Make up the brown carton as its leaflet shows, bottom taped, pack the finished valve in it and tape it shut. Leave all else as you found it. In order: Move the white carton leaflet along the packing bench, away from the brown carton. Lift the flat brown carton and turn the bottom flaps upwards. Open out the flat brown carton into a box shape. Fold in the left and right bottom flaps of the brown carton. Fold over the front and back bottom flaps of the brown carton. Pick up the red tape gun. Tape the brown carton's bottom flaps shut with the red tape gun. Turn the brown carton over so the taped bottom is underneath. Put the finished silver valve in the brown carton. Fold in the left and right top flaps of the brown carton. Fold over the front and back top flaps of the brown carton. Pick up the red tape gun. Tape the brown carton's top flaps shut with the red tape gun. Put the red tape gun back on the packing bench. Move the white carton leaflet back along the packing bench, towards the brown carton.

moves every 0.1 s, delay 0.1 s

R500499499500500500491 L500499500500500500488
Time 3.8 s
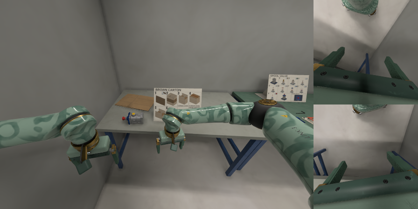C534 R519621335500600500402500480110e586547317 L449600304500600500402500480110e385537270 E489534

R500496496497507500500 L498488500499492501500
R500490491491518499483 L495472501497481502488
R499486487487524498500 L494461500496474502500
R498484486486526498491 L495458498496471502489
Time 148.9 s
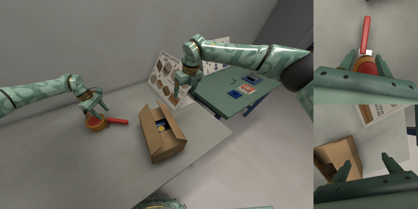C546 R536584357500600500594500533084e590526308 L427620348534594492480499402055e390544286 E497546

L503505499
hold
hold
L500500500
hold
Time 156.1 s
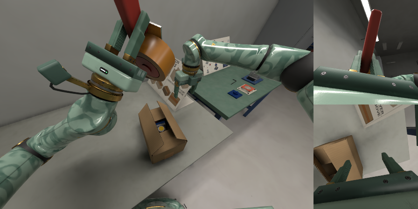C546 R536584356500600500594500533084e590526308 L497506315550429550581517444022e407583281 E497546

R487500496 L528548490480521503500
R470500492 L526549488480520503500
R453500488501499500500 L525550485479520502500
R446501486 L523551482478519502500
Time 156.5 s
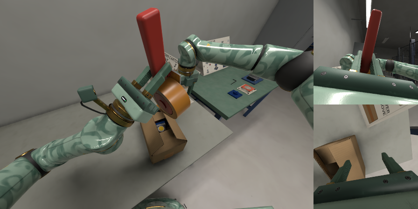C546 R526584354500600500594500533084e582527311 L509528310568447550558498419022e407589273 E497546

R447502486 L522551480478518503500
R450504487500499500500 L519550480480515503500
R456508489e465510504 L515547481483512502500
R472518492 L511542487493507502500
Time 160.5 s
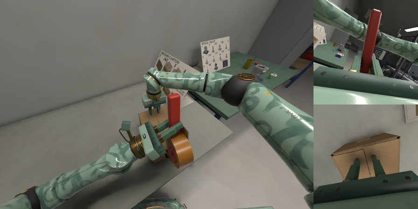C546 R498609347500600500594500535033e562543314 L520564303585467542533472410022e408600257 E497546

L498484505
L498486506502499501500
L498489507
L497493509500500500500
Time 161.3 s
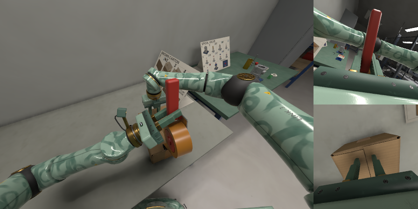C546 R498609347500600500594500535033e562543314 L518557308585467542534473410022e404594266 E497546

hold
L500500500
L500501501
L500501501
hold
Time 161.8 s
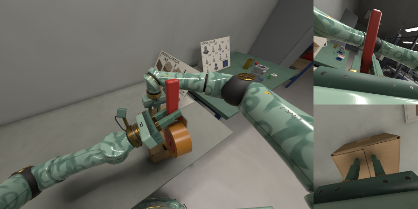C546 R498609347500600500594500535033e562543314 L518557308585467542534473410022e405594265 E497546

hold
L500500500
L500501500
hold
hold
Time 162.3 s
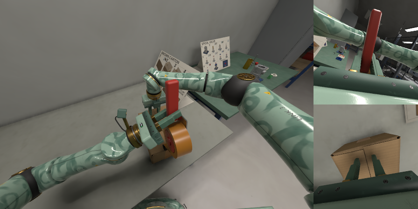C546 R498609347500600500594500535033e562543314 L518558308585467542534473410022e405594265 E497546

L499501503
L498501505
L497501508
R502504499500500500493 L497501510
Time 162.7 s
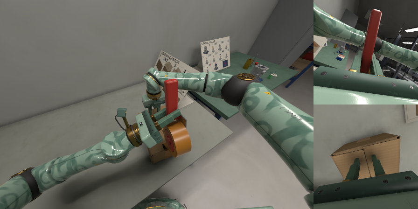C546 R498609347500600500594500535033e562543314 L518558310585467542533472410022e405595265 E497546

R505495497 L497501510
R511486495499500500491 L498500508
R516483493498500505500 L499500504
R520489491496500511492
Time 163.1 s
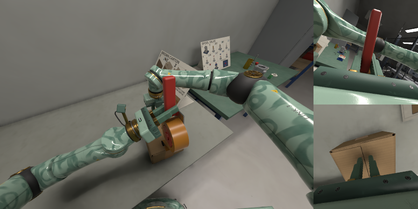C546 R503605345497600499594503535017e569541314 L517558312585467542533472410022e405594265 E497546

R524495491494500514500 L500501501
R525499491494500516492
R524501491494500517500 L500500501
R521502491493500517500 L500500501
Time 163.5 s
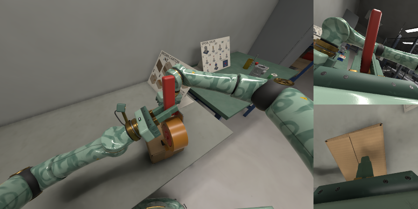C546 R513604341474596491590528533000e589547309 L516558313585467542533472410022e404594265 E497546

R515502492493499517500 L499500501
R508502493493500517500 L499500501
R505503494493500517500
R505504495494500516500 L499500502
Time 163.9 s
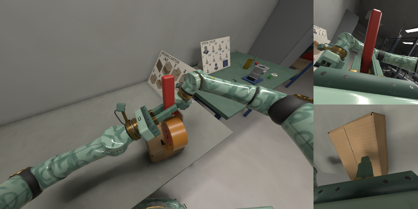C546 R518605338450585481579553530000e600555302 L516558314585467542533472410022e405594265 E497546

R504505497496500512500 L498501507499500499500
R503508498497500507500 L496501512498500499500
R501511499499500503500 L494502516497500499500
R500511499 L492502518497500499500
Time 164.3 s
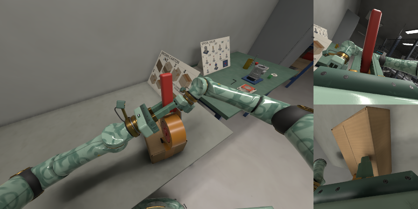C546 R519608337440577477572564527000e603560298 L515558318584467543533468411022e405595265 E497546

R500509499500500500500 L492502518497500499500
L493502520496500499500
L493502521496499499500
L493502520497499499500
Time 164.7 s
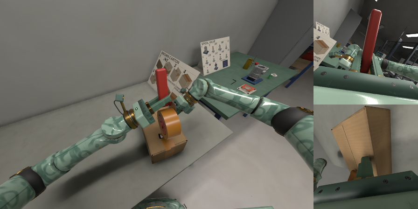C546 R519608337439576478571565527000e603561298 L511559327584468545532462413022e405594266 E497546

L493502520497500499500
L493503521497500499500
L492503522496499499500
L492504521496500499500
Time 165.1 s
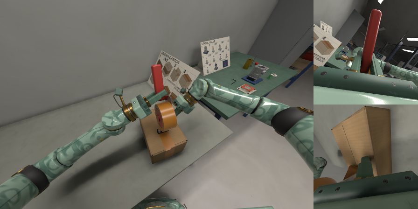C546 R519608338439576478571565527000e603561298 L508560336583469547531456416022e406594268 E497546

L492503522497500499500
L493503522497499499500
L493504521497499499500
L492504521497500499500
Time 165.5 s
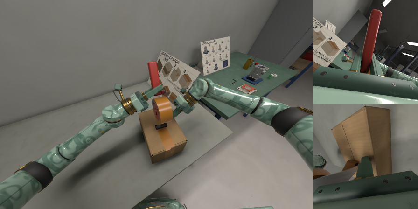C546 R519608337439576478571565527000e603561298 L505561345582470549530449419022e408593270 E497546

L492503522498500500500
L492503522498500500500
L492504521497500499500
L492504521497499499500
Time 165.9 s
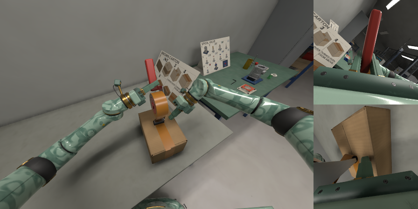C546 R519608337439576478571565527000e603561298 L501562354582471550528444422022e409591273 E497546

L493504521498499499500
L493504522498500499500
L492504522497500499500
L492505521497500500500
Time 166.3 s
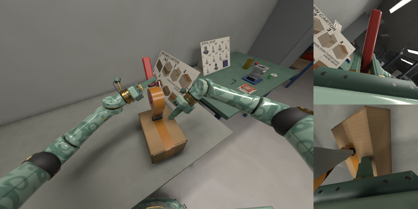C546 R519608337439576478571565527000e603561298 L498564363581473552527438426022e411590277 E497546

L492505521498500500500
L493505521498499499500
L493505521498499499500
L493505521498500499500
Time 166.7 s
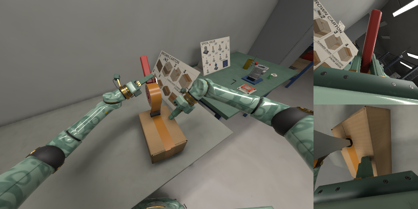C546 R519608337439576478571565527000e603561298 L494566372580474554525433431022e414587281 E497546

L492505521498500500500
L493505521497499500500
L493505520498499499500
L493505520498500499500
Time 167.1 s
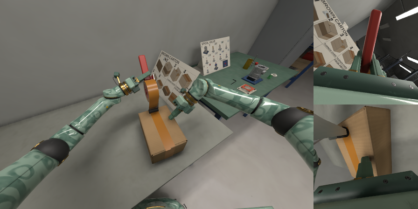C546 R519608337439576478571565527000e603561298 L491568381579476556524428435022e417584285 E497546

L494505518498500499500
L494505517498500499500
L494504517498500500500
L494504516497499500500
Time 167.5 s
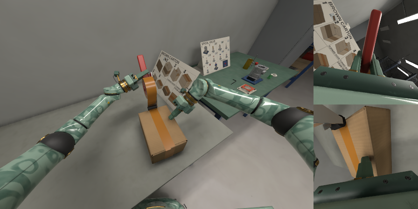C546 R519608337439576478571565527000e603561298 L488570389579477557522424439022e421580290 E497546

L496502512
L498500508497500498500
L498503506
L499506504497500499500
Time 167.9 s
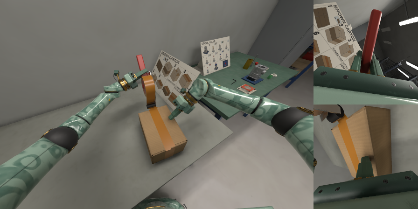C546 R519608337439576478571565527000e603561298 L487572393579478558522422441022e423578292 E497546

L499508505496500499500
L499509505495500498500
L499507504
L499504502
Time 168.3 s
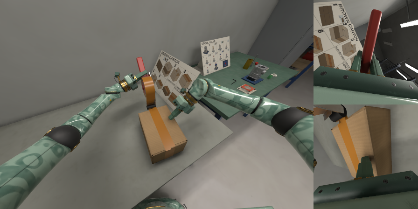C546 R519608337439576477571565527000e603561298 L486576394578480559520419444022e425578293 E497546

L501501498
L503501494498500499500
L503501492
L504501490
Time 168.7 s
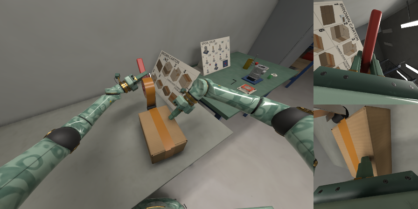C546 R519608337439576477571565527000e603561298 L487576392578479559522420444022e424580291 E497546

L504501492
hold
hold
hold
L502506499
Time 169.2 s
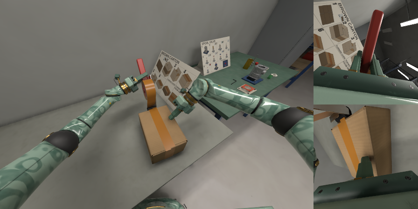C546 R519608337439576477571565527000e603561298 L487576391578479559522421443022e423581290 E497546

L502512499
L502514499
L503513498496501498500
L503509496498501499500
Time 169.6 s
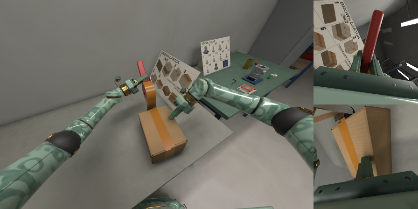C546 R519608337439576477571565527000e603561298 L487581391578479559522421443022e426582289 E497546

L504505494500501500500
L505497489503501501500
L507490485507501502500
L507487484508501502500
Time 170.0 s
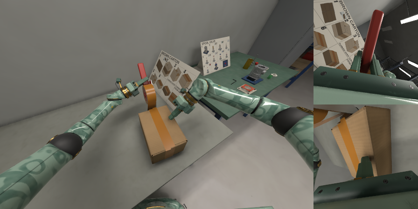C546 R519608337439576477571565527000e603561298 L488581387579477557525427436022e424585287 E497546

L507487484508501502500
L507487484508501502500
L506489486507501501500
L503492493503501500500
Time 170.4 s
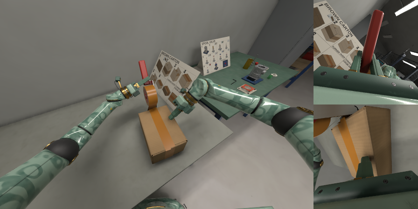C546 R519608337439576477571565527000e603561298 L491576381581473553529440425022e422588284 E497546

L501493500
L498489507500501500500
L494482512502500501500
R499505500 L489469511502500500500
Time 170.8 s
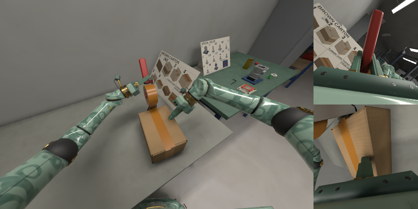C546 R519608337439576477571565527000e603561298 L491572382581472551529444423022e422584287 E497546

R499501500 L484457506500500499500
R500496500 L482451502
R501490502501500498514 L482450500498500500500
R509481512501500495510 L482449498498500499500
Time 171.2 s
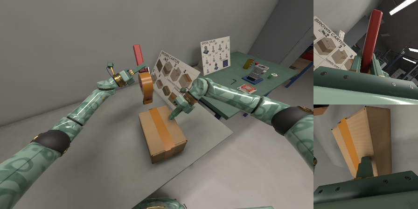C546 R519607337440577477572564527003e603559298 L484553384581472551529444422022e413576289 E497546

R519475523502499492509 L483451498
R525473531502499490500 L490471499499500500500
R528472535502499488513 L496490500
R529472535503499487500
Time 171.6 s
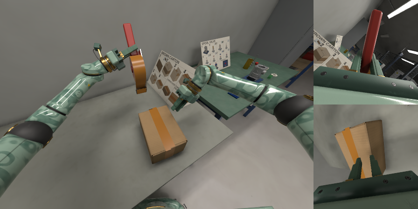C546 R528596348450584479579554529036e599547304 L478537384581472551529443423022e407568290 E497546

R527473533503499488500
R516483520501499493500
R505494506
R501500500501500499500 L501499499
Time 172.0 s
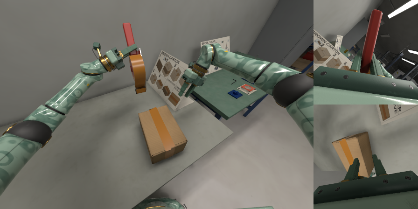C546 R537587360461590480585543531037e594538307 L478537384581472551529443423022e407569290 E497546

hold
hold
hold
hold
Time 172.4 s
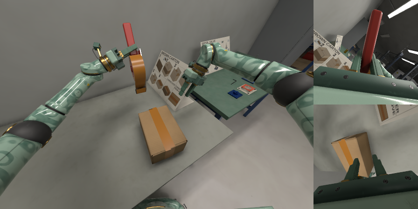C546 R537588360462591481585542532037e594538307 L478538384581472551529443423022e407569290 E497546

hold
L501498498
hold
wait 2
L477509502488505498500
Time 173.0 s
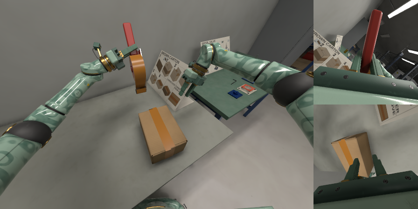C546 R537588360462591481585542532037e594539307 L478537384581472551529443423022e407569290 E497546

R500499499 L454519504476509497500
L440519502473509497500
L438514498472507498500
L439508494472504501500
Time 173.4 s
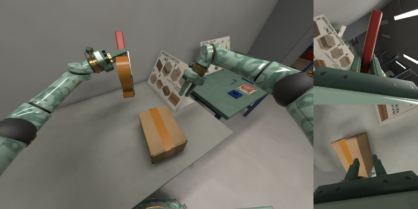C546 R537587360462591481585542532037e594538307 L459545385586485548518420443022e396560287 E497546

R504497500500501501503 L439504490473501504500
R519485507504504505500 L439503487474497509500
R536472514509508510503 L440504485475494513500
R547465515511510513500 L443506483476490516500
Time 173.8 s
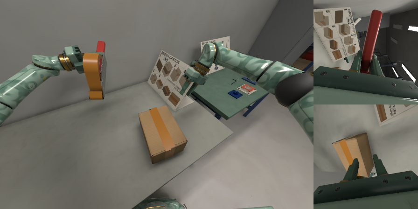C546 R542583362456589487584546530042e602537303 L432548380586512550526406478022e384546279 E497546

R549464513511510514504 L446508483478487517500
R550465511512511514500 L444511483480484517500
R551467509513512513503 L444514482481482516500e484476476
R555470506513512511500 L446517481482480515500e486480476
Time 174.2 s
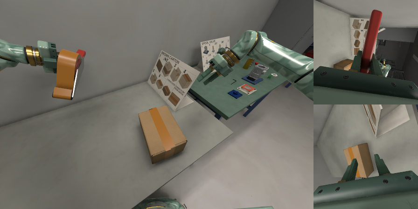C546 R564568368439578511578558526049e618537291 L407553373567548557549414514022e375535268 E497546

R557474504512513508500 L448518481483479514500
R559478503511515504500 L451521481482478512500
R561481501509516500500 L454523482482478509500
R562483498507516498500 L459525483483477507500
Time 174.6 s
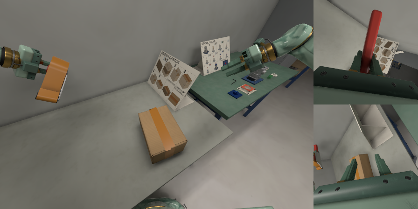C546 R590557370437568537577561520049e628537278 L385562365535573558554433551022e371531261 E497546

R562484497506517496500 L464526484483476506500
R563485494505517495500 L471527485483476504500
R563486491505517495500 L476527487483476503500
R563485488505518494500 L481528488483475502500
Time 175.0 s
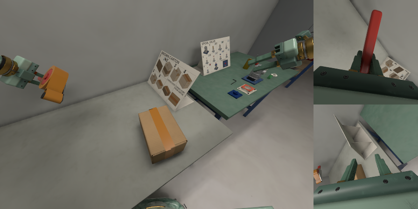C546 R617550369453567557583555505049e634535267 L370574359509588546534453582022e371530261 E497546

R558485487504517495500 L485527488484475502500
R536490491502511497500 L489528488484475502500
L493527489485475502500
R500501500 L497527490486475502500
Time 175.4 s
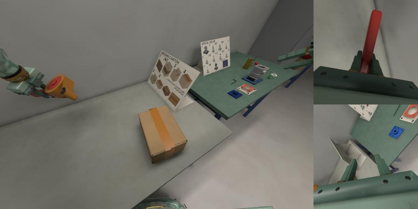C546 R637545365469566568586550490049e637534261 L363587354491597524499476597022e375530270 E497546

L501526489487475503500
L504525487487474504500
L507524487488474505500
L509525487489474506500
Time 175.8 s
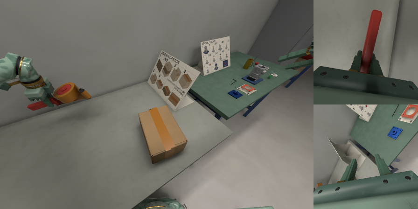C546 R637546365469566568586550490049e637534261 L363599349480598498461494592022e383534280 E497546

L511526487490476506500
R500499499 L509532489493482505500
L507539493496489503500
L503542497499495501500
